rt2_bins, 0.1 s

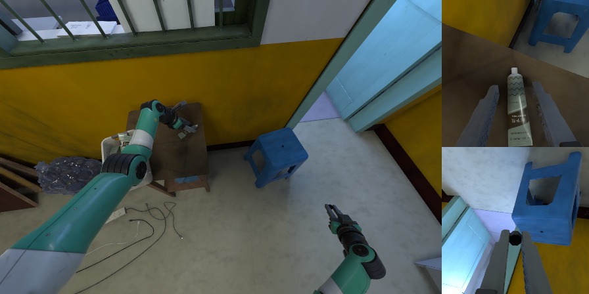R 540 -348 -15, 67 7 -74, -37 89 -26, 16. L 537 388 35, 44 -18 -88, -37 -93 0, 46. Base. Camera 253 32 670, 38 23 -90, 52 -85 0

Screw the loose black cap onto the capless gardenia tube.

0 128 128 128 128 128 128 227 128 129 127 128 128 128 108 128 128 128
